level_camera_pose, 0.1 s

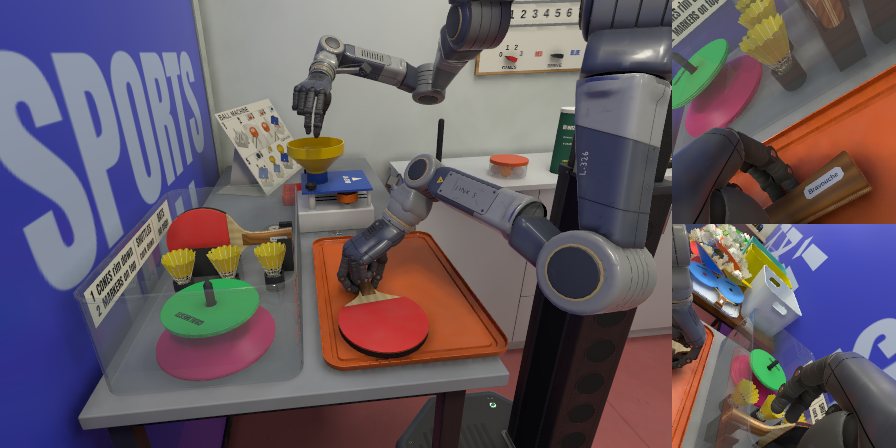R -54 165 909, -17 93 -31, -13 -34 -93, 34, tips 15 22 124, 24 71 125, 6 71 125, -10 41 66, -21 39 60. L 38 414 646, -1 100 2, 97 1 23, 23, tips 15 -27 124, 24 -65 126, 7 -64 125, -10 -40 61, -21 -40 56. Base. Camera 435, -1 40 91, 100 3 0
R486541477483593469487466407034t500500500i500500500m500500500r500500500l500500500 L510603412499600502597501523023t500500500i500500500m500500500r500500500l500500500 B500500500

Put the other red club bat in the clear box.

R492547465484595471508473404034m500501500l500500499 L510599410511599510597487522008t503471490i498515495m499513495r500500497l501499498
